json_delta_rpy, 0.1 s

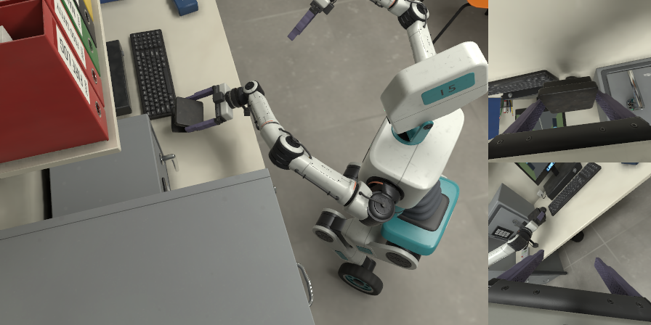R 576 -249 206, 33 62 -71, 15 -77 -61, 128. L 766 192 101, 74 53 -41, -58 81 0, 115. Camera 125 818 1472, 24 -37 -90, -86 -52 -2

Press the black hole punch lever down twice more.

{"left": {"position": {"x": -3.3, "y": -2.1, "z": 4.2}, "grip": 0.82}}
